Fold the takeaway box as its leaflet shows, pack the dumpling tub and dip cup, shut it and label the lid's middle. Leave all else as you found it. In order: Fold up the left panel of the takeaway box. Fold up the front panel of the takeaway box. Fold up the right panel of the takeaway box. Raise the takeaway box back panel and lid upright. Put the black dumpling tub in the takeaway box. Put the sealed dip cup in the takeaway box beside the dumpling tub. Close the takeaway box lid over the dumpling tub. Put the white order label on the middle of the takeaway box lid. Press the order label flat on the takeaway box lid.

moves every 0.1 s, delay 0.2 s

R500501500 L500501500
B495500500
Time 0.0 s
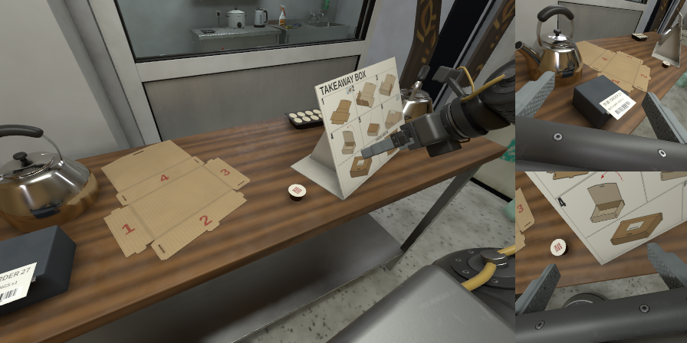C541 R569570348464577552589512543110e640516269 L369560267542521588590498457110e358589165 E471540

B482500500
B467500500
B458500500
B460500500
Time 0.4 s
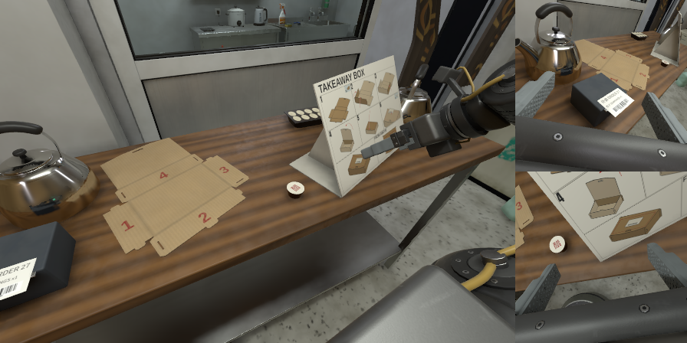C541 R569570347465578552589512543110e640516269 L369560267542522588590498457110e358589165 E471540

B471500500
hold
hold
hold
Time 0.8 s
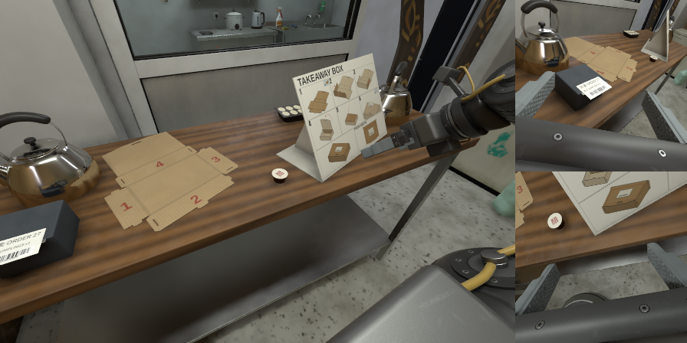C540 R568569348464577553589512543110e638516272 L368559268542521588590499457110e357589167 E471540

hold
hold
hold
hold
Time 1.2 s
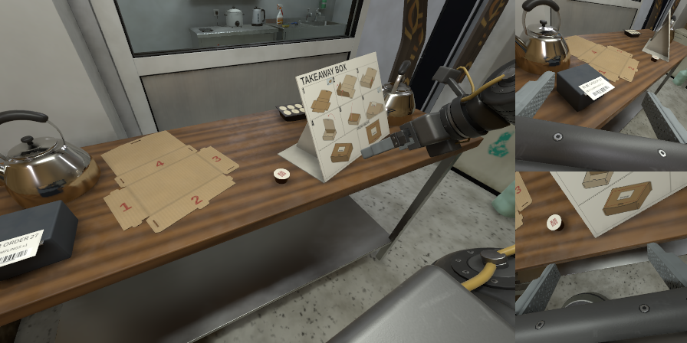C541 R569570348464578552589512543110e640516269 L369560268542521588590498457110e358589165 E471540

hold
hold
hold
hold
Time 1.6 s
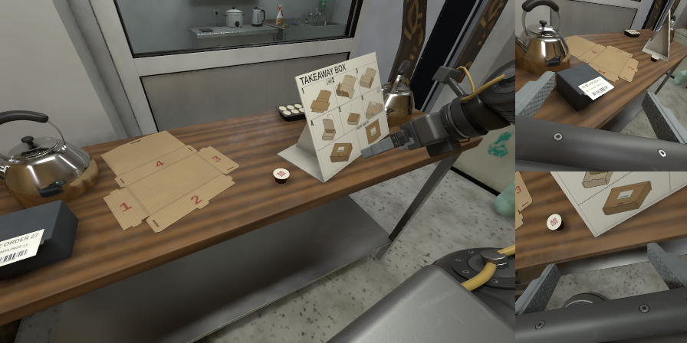C541 R569570347464578552589512543110e640516269 L369560267542521588590498457110e359589164 E471540

R499499499498499504460 L504506511499498496460
R497496498496498508460 L508510523497496492500
R496493497494497512460 L514511534497495488500
R496492495493496514460 L518509541497494485500
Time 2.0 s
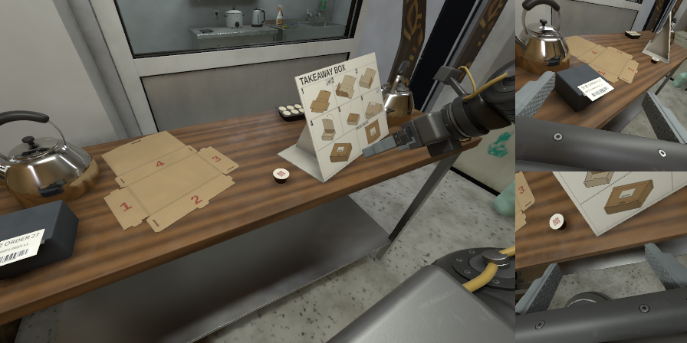C541 R568569347461577551589516544097e640517269 L370561270542521589591494459110e359589165 E471540

R496489494494495516460 L523506548498493483500
R497487494495494518460 L525502551499492483500e492511540
R498487494496493518460 L527496552501492483500
R498489494497492518467 L527491552502491483500
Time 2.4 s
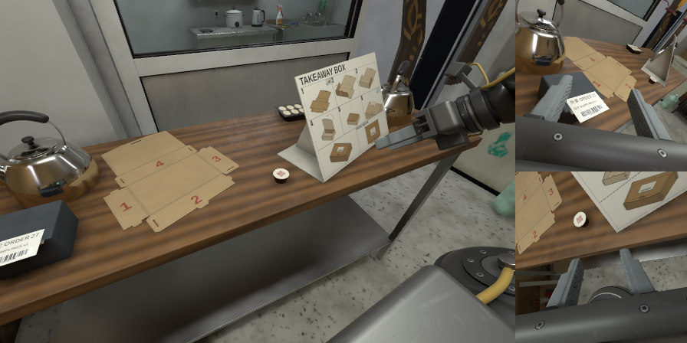C541 R566565345446572543582534546047e643524266 L376564285539517591591476466070e356590173 E471540

R497492494497491518500 L524486553503489485500
R495494494498491518500 L519482553504488487500
R492497495498490517500 L509482554503486491500
R486500495498489517500 L499484557501484495500
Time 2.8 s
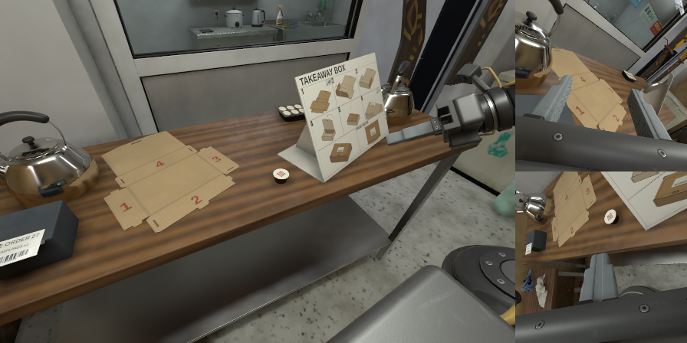C541 R565560343423555531562558553000e647535262 L387560309528506596586455478070e354597196 E471540

R478504497498487515500 L494491558498485501500
R470507498498486514500 L495500559494488504500
R460509499498484511500 L503511557489492506500
R452510500499483508500 L513519552485497506500
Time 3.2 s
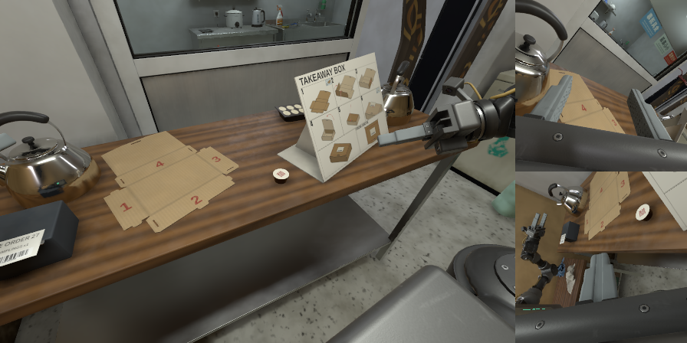C541 R558560341408537515538571559000e648545266 L387554332509506599587451495070e357597224 E471540

R445510499500482504500 L522526544482500505500
R444510499501483500500 L526531536480502503500
R443509498502485497500 L527534526479501502500e514466540
R443510497504486495500 L525534518479500501500e510460532
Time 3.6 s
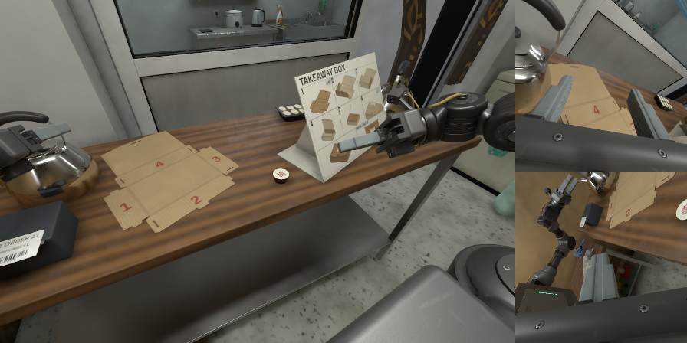C541 R538564341404528492516574565000e646550287 L394562352504527596590457508070e362588246 E471540

R443511497507486493500 L522533510479498501500e507455526
R444512499509487492500 L519532505480496501500e510454524
R445513502511488490500 L515530500480494502500e514455524
R447513504512489490500 L511527497481492502500e518457523
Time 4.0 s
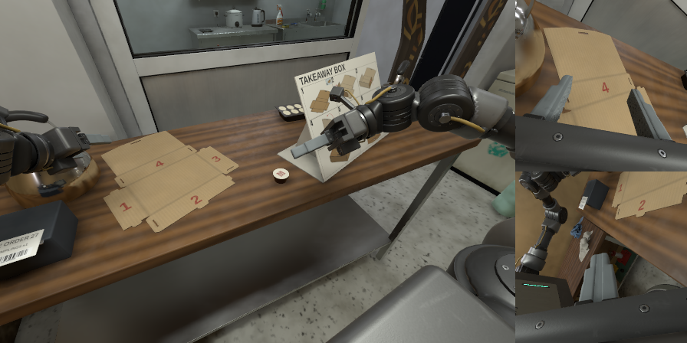C541 R518567340409535476508570571000e633555315 L403574359504550586591462518070e367573260 E471540

R447514507514490490500 L508524493482490502500e518452521
R449515510515490490500 L505521490484488503500e519446516
R450516514516491491500e434483537 L503517487485486504500e524444515
R451517518516492492500 L501514486487485504500e527448514
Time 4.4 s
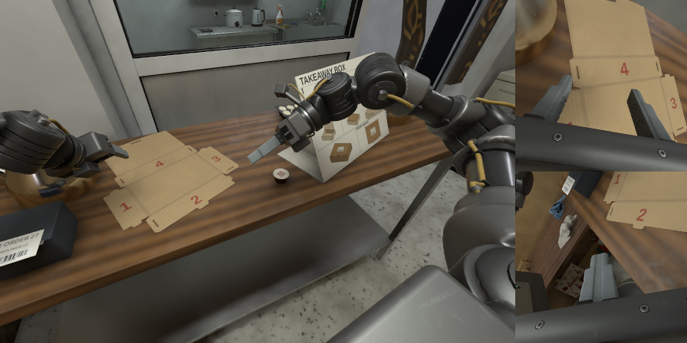C541 R493573342421553469503554584000e610556340 L408587357492573568588473540070e373556269 E471540

R452517524517492493500 L500509486489485505500e530452513
R452519528517492494500 L498507486490485505500e531459511
R454518532517493496500 L498505488492487504500e529468509
R456517535516494498500 L498503490494489504500e524476507
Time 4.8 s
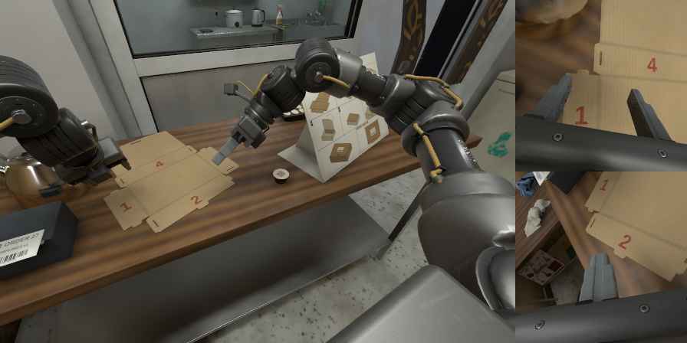C541 R473580350432568473496534594000e583549353 L408591352474582551579487560070e383535274 E471540

R461516537516494499500 L499502494e515486504
R466514537515495500500 L500501497499498501500
R473512534513496500500
R479508529511497501500 L500500500
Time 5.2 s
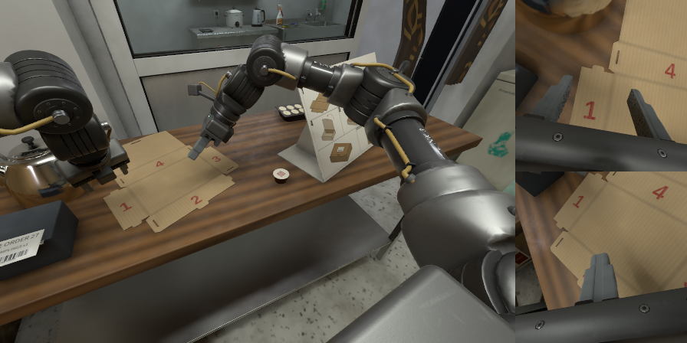C541 R455586364437575482487513598000e560544357 L408592349465584542571495570070e393524277 E471540

R489505519507498501500
hold
R501501503
hold
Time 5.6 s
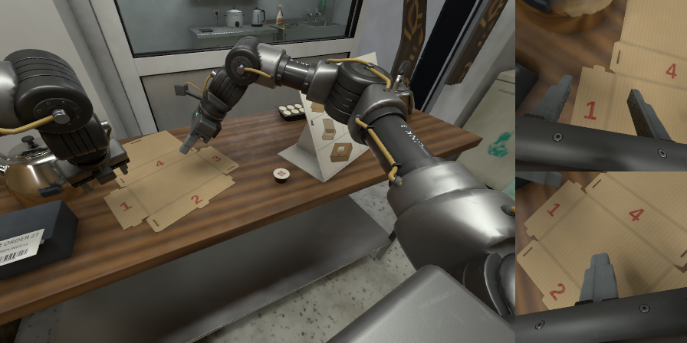C541 R448588373437577488482501598000e549542357 L408592349465584542571495571070e393524277 E471540

hold
hold
hold
R501502500 L500502500
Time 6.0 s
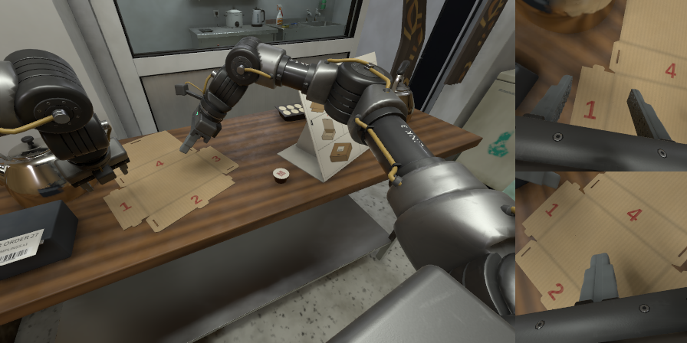C541 R448588374437577488482500598000e549542357 L408592349465584542571495570070e393524277 E471540

hold
hold
hold
R499514499 L498513499e500499500
R497527499 L497526499e501498500
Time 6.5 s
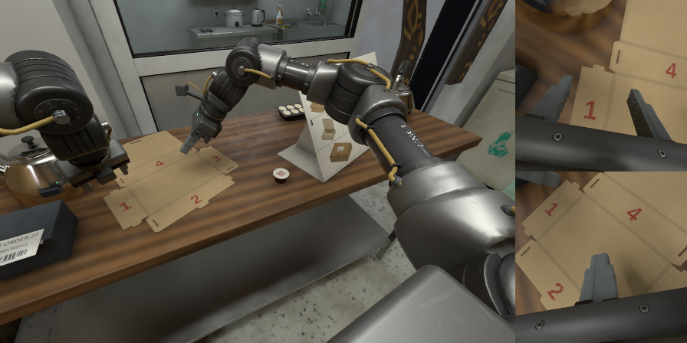C541 R448589374437577489482500598000e549542357 L408592349465584542571495570070e393524277 E471540

R496541500 L496533500e503498501
R496544500 L496530500e505498502
R497538499 L498519500e503499501
R498526499 L500508499e501499500
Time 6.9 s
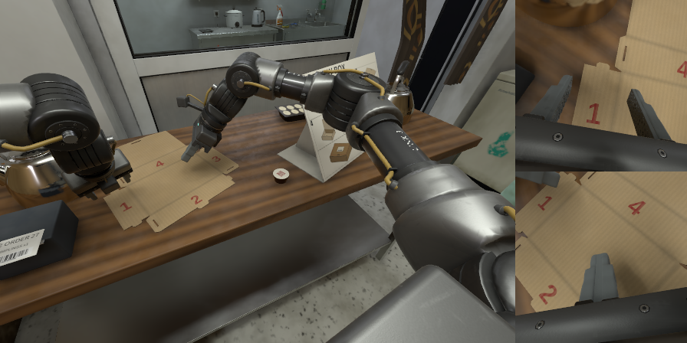C541 R447598374437577488482500598000e549548357 L406600349465584542571495571070e394524278 E471540

R499512499 L500501499
R500505499
hold
hold
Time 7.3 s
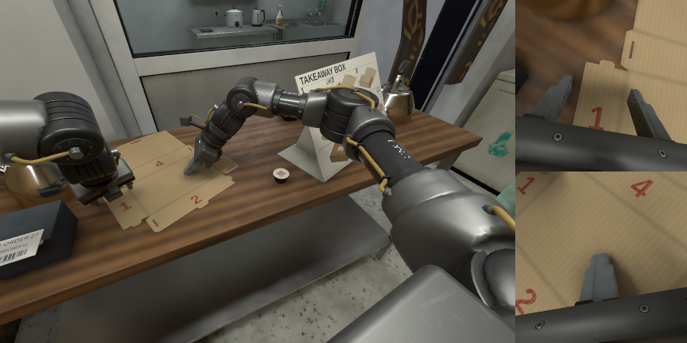C541 R446609374436576488482500598000e548554358 L406605349465584542571495570070e394524278 E471540

R500505500 L501508501
L502514502
L502515503
L502511504
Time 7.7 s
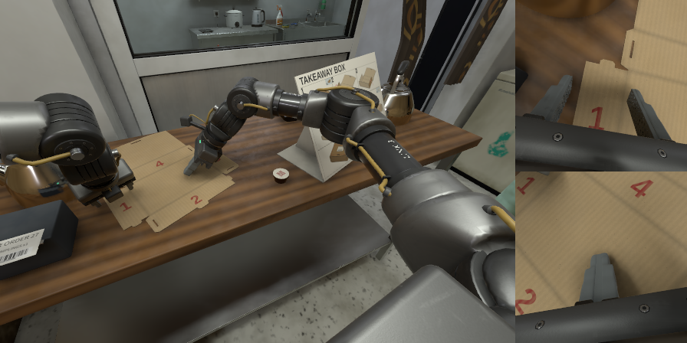C541 R446609374436576489482500598000e548555358 L406606349465584542571495570070e394524278 E471540

L504506505
L506505506
L507504508
L507503508
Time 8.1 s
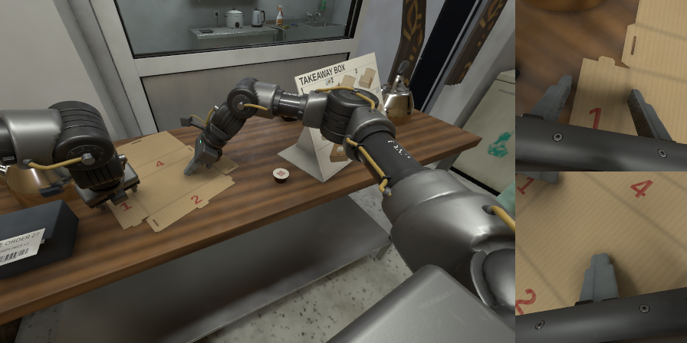C541 R446609374436576489483500598000e548555358 L407609350464584541571495571071e396527280 E471540

L505500506501500498500
L503496504503500497500
L503491503506501494500
L503487503508501492500
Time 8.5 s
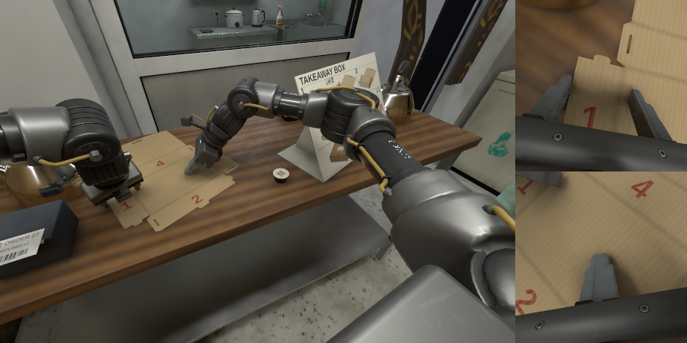C541 R447609374436576489483500598000e548555358 L408609352464584541570496571071e398527282 E471540

L503485503510501490500
L504484504511500489500
L505485506511500489500
R498505499 L507488507509500490500
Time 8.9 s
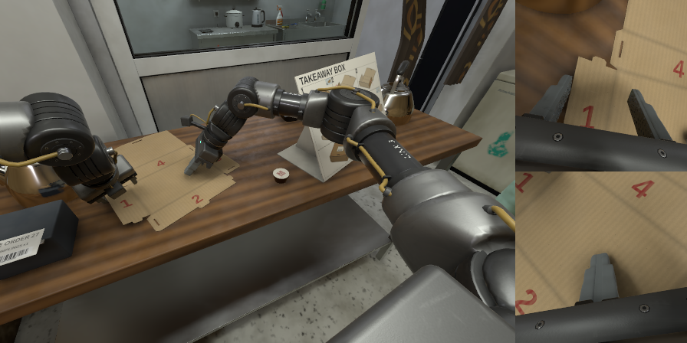C541 R447609374436576489483500598000e549555358 L409603352473582550569481569071e391525277 E471540

L509492509506501493500
L512496511503501497500
L510499512498500502500
L510501511494500506500
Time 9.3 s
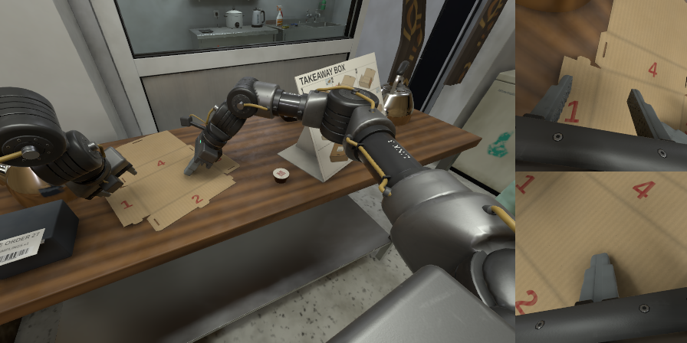C541 R446609374436576489483500598000e548555358 L411598354482579558567467566070e384525272 E471540

L510505511490500510500
L510508510489500511460
L504511502490500510460
L497513493492500508460
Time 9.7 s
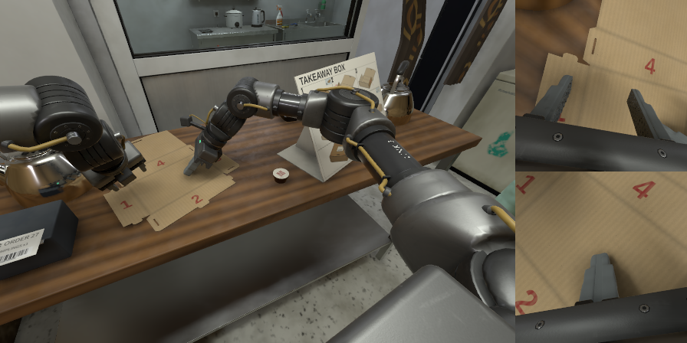C541 R446609374436576489482500598000e548555358 L415599359474582551570480569070e394524278 E471540

L493515487493500507463e513499506
L493514487493500507500e514496505
L497509493e510496503
hold
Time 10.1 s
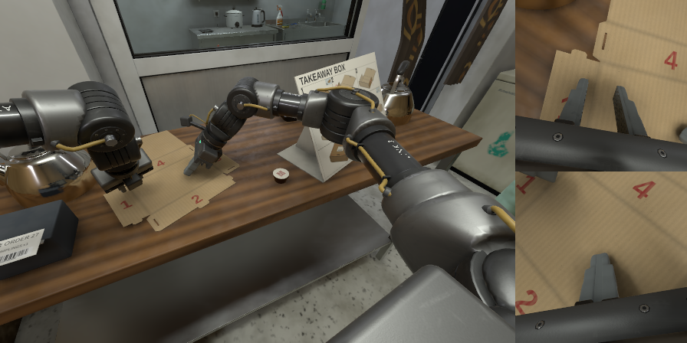C541 R446609374436576489482500598000e548555358 L415604356464584541571496570026e404525283 E471540

L499502499
L499502500500500500475
hold
hold
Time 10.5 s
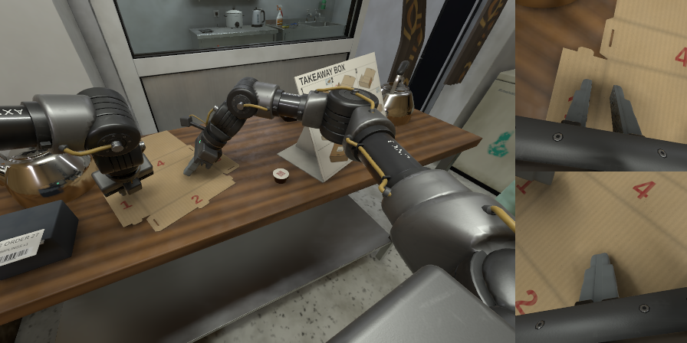C541 R446609374436576489482500598000e548555358 L414605354462584539571500570018e406524284 E471540

hold
hold
L499504500
L499505500
hold
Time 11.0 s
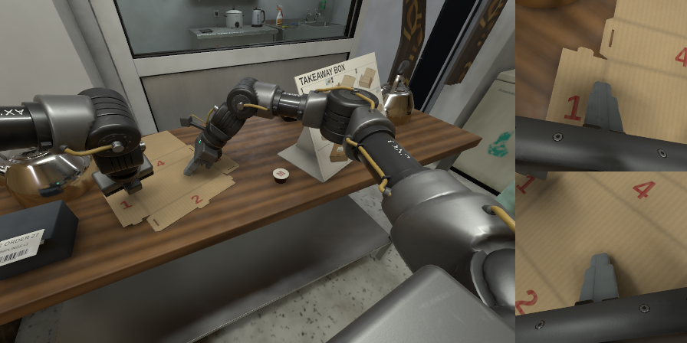C541 R446609374436576489482500598000e548555358 L414605354462584539571500570000e406524284 E471540

L500503501
hold
hold
hold
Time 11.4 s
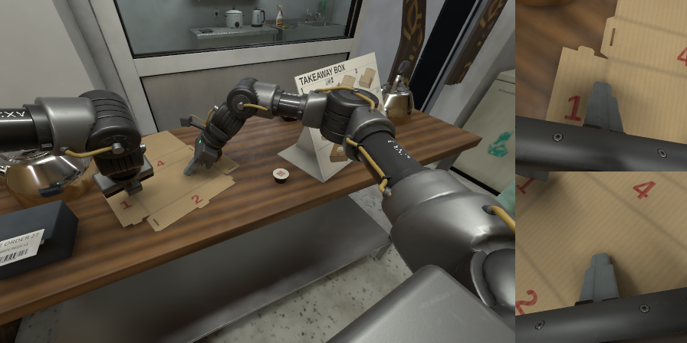C541 R446609374436576489482500598000e548555358 L414606354462584539571500570000e406524284 E471540

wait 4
R500507500 L496501499500500500540
L492500497500500499540
R500508500 L490499495501500498540
L489499495502500498540
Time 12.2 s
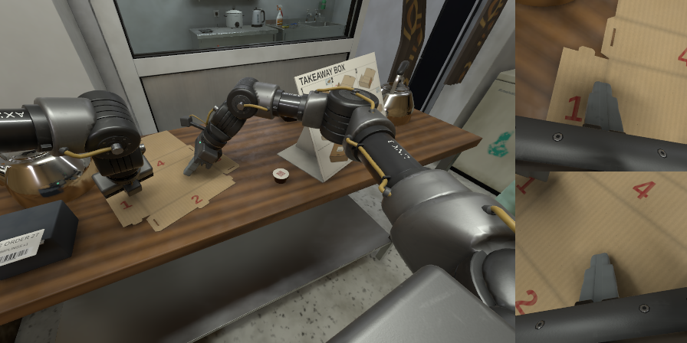C541 R446609374436576489482500598000e548555358 L413606354462584539571500570000e406524284 E471540

L489500495501500499540
L489500495501500499537
L491500496
L491499496501500499500
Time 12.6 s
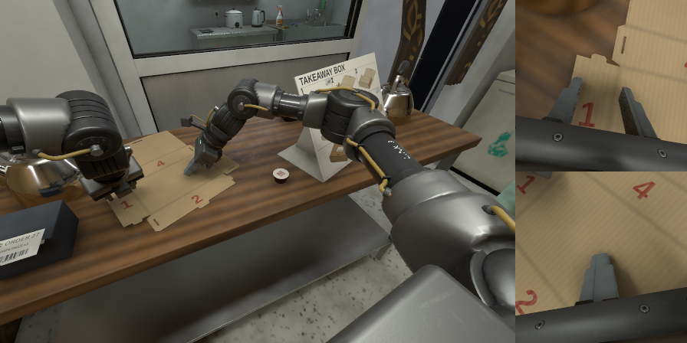C541 R446609374436576489482500598000e548555358 L409605352463584541571497570048e400524281 E471540

hold
L497501500
hold
hold
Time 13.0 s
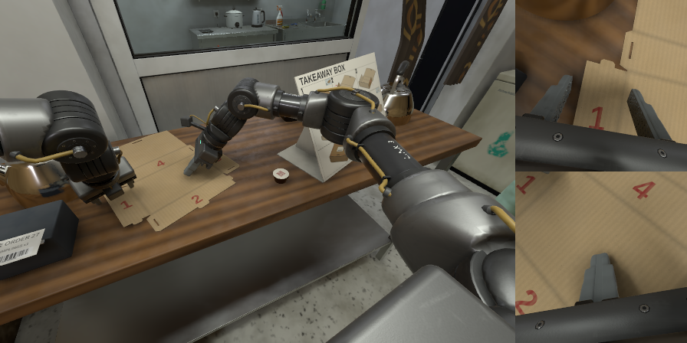C541 R446609374436576489482500598000e548555358 L406605350464584542571495570070e396523279 E471540

hold
L500509502
L501516503
L502517503
L502512503
L503507505
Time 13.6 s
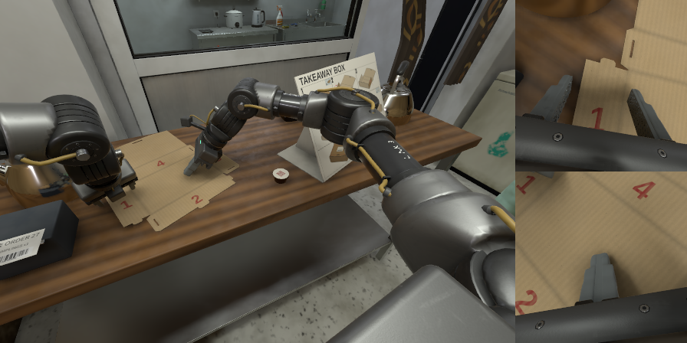C541 R446609374436576489482500598000e548555358 L406606350464584542571495570070e396525280 E471540

L505505507
L507505508
L507504508501501498500
L505501507502501497500
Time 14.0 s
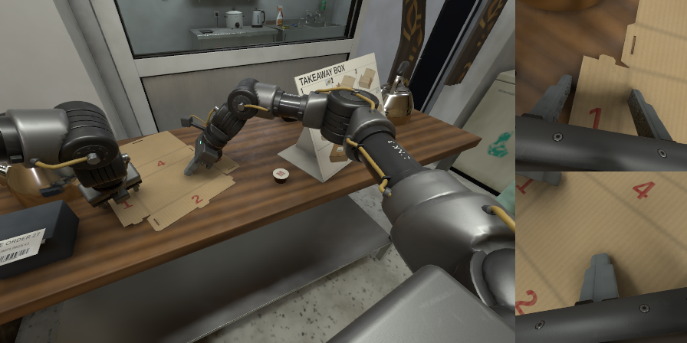C541 R446609375436576489483499598000e548555359 L407609352463583541571496571072e398526282 E471540

L503498505504501495500
L503494504506501494500
L503491504507501492500
L504489505508500491500
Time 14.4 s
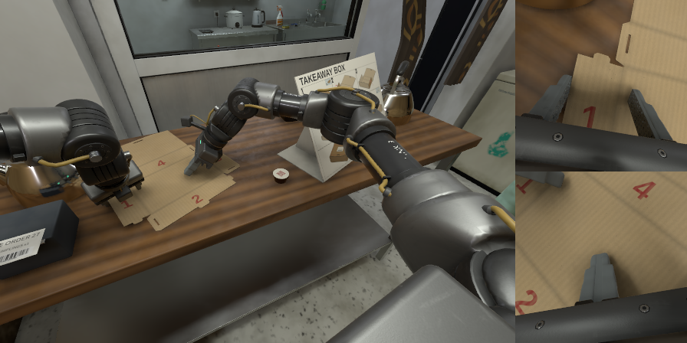C541 R446609374436576489483499598000e549555358 L409609353465584543571494570072e397526281 E471540

L504489505509500491500e480495485
L504489505510501491500e480495484
L505490505509501491500
L505492506507500493500
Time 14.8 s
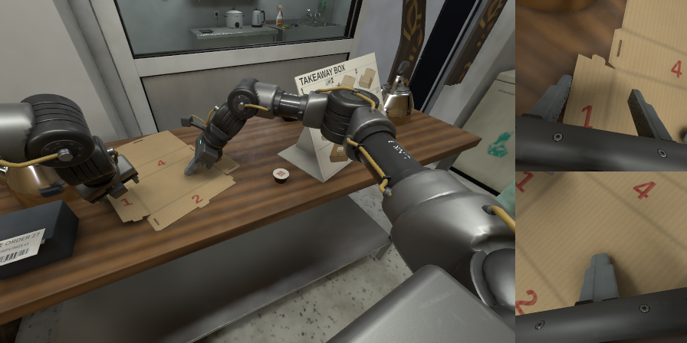C541 R447609374436576489483499598000e549555358 L409604353474582551569479569071e390525276 E471540

L506493507504500495500
L508495508
L508496509500501499500
L509499510497501503500
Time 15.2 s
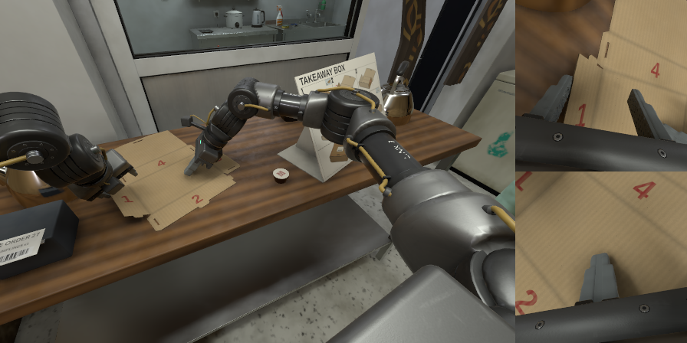C541 R447609374436576489483499598000e549555358 L411600355481579558567467566071e385524272 E471540

L510502511493500506500
L511506512490500509500
L510509511489500511460
L505512503490500510460
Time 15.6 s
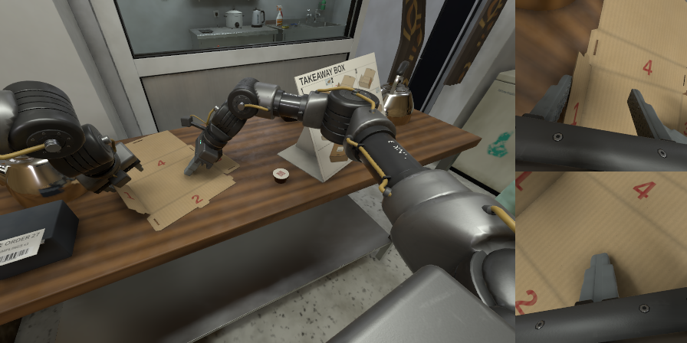C541 R446609374436576489483500598000e549555358 L414598358479581555569472567071e392523276 E471540

L498515494492500509460
L493515488493500508473
L493515487494500507500
L495510493496500504500
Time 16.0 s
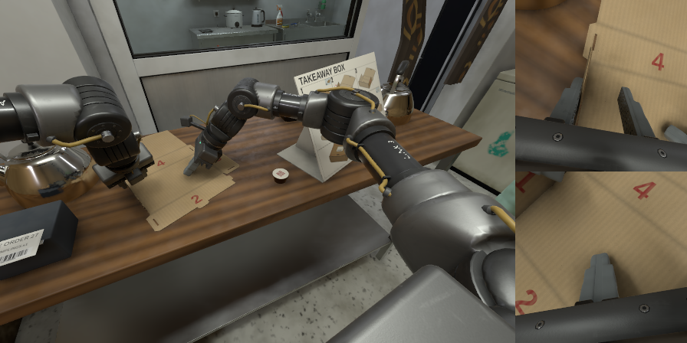C541 R446609374436576489483500598000e548555358 L416602358467584544571491570038e404523283 E471540

L498505498
hold
L500502501500500500475
hold
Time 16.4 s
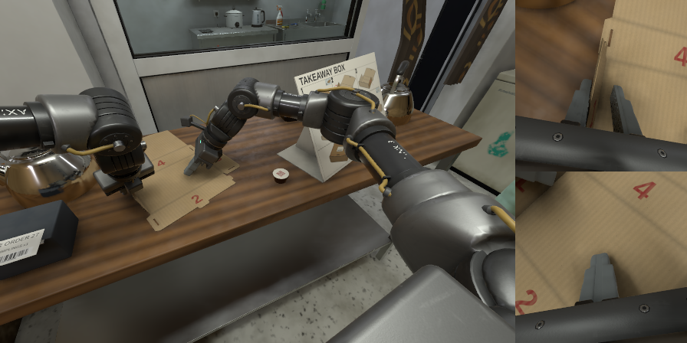C541 R446609374436576489483500598000e548555358 L414605355462584539572500570025e407524284 E471540

hold
hold
hold
L499504500
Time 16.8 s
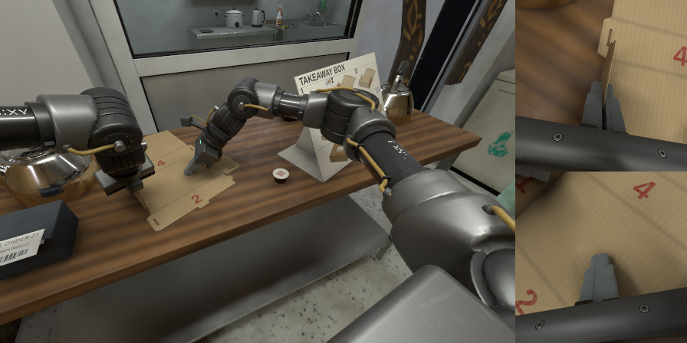C541 R446609374436576489482500598000e548555358 L414605355462584540572500570001e407524284 E471540

L499506500
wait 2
R501497494501499499500
R502488485503497499500
R505483471506493501500 L499504500
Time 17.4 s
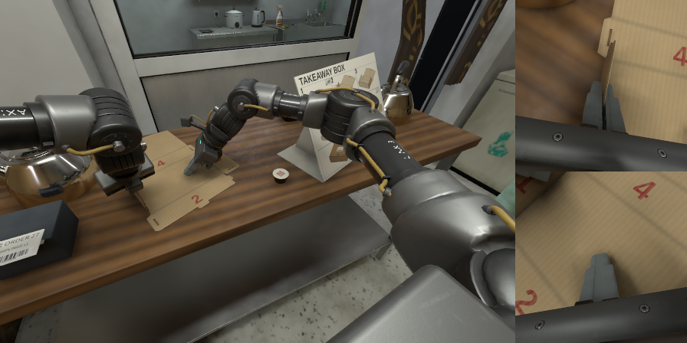C541 R446609374436576489483499598000e548555358 L414605355462584540572499570001e406524284 E471540

R509488458508489501540 L499503499499500500500
R512493449510487501540 L501502493499502500500
R512494444511486502540 L504502485499504500500
R513494441512485502540 L507502478500506500500
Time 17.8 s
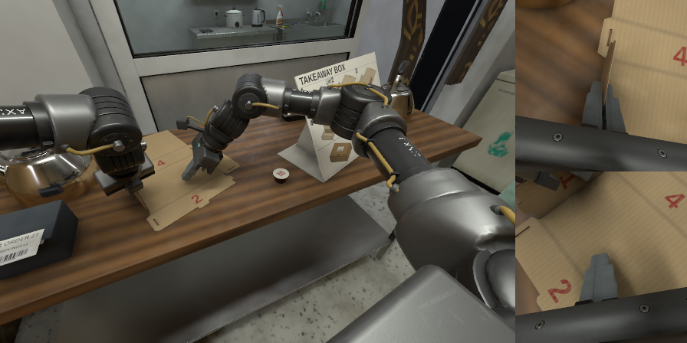C541 R449603360437577489472490595001e553552358 L414605355462584540572500570001e407524284 E471540

R513494441512485502527 L508502476499507500500
R512494445511486502500e501489499 L508502478499507500500
R511497451510487502500e497489499 L507503481499505500500
R508505462507489501500e495495500 L504504489500503500500
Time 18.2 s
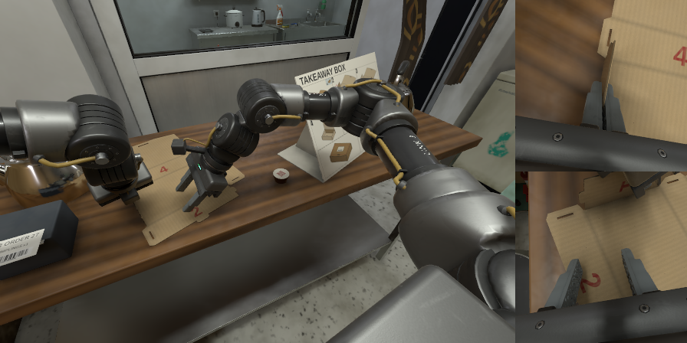C541 R454601340436577490456475586050e559550358 L417605347465584542577500564001e402522281 E471540

R506513474505493501500 L501506495
R503512487
hold
hold
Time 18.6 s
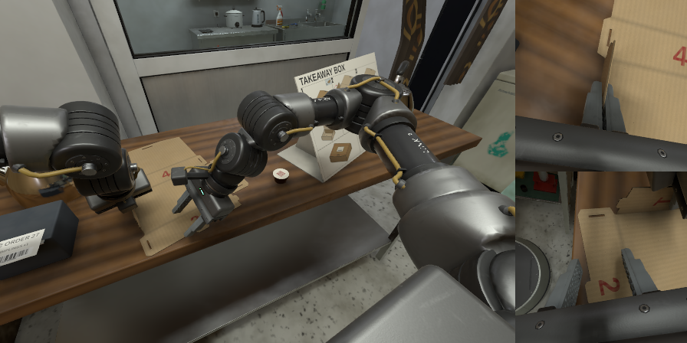C541 R458603323436576490445464575050e557549358 L419605342467584544580499560001e399521279 E471540

hold
R499501500500499500500
R499502501 L499505500
R499506502 L500497500e503493498
R498509504 L500489500e506483495
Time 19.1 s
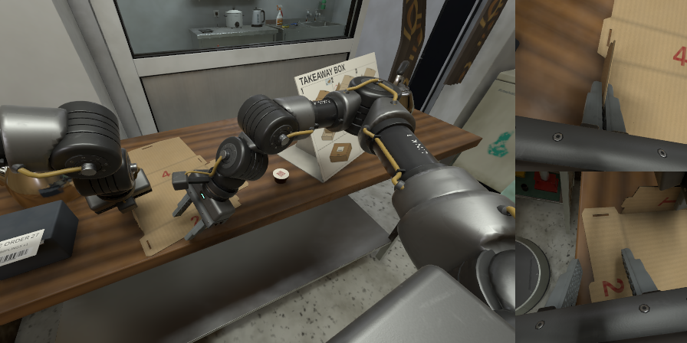C541 R458603322436576489444464574050e557549358 L419605342467584544580499560001e399520279 E471540

R497509504 L500486501e507480494
R497506504 L500490500e506484495
R496504506 L500496499
R494502507
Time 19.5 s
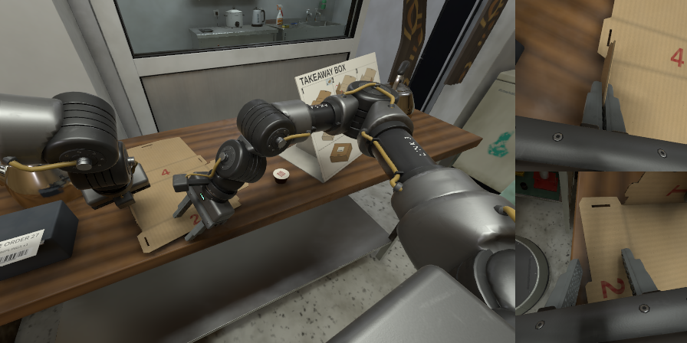C541 R457606323436576489444464574050e557552358 L419601342467584544580500560001e401516278 E471540

R494498506 L499504500
R496494505 L499507500
R496491504500500500500 L500510500
R496489505 L502511499
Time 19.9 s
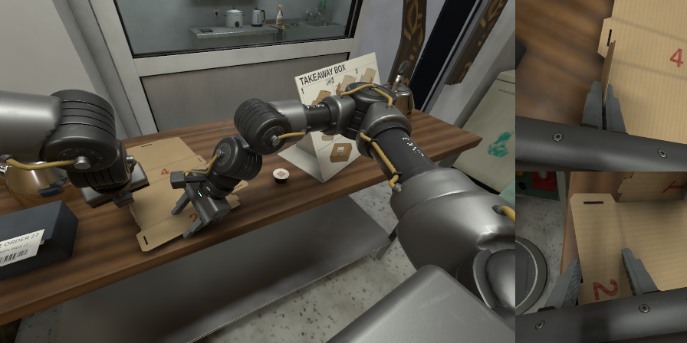C541 R455606326436576489444464574051e556552358 L419601342467584544580500560001e402514277 E471540

R495488506 L502511499
R494489508 L502510499
R491491511498500499500 L502508499
R489494514496500497500 L502507499
